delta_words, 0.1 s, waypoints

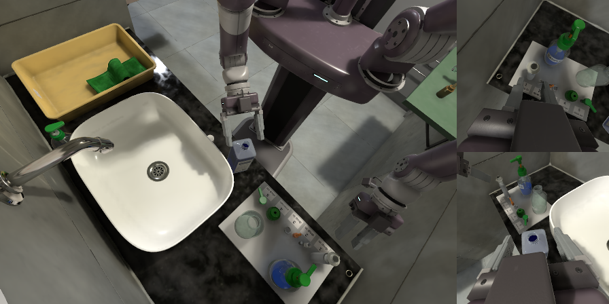R 117 544 294, 23 57 -79, -96 -1 -29, 85. L 383 562 30, -33 77 -55, -86 -1 50, 37. Base. Camera 1476, 11 90 41, 99 -13 0

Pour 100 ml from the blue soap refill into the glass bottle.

R right 1 down 20 near 3 tipaway 0 L down 1 tipright 1
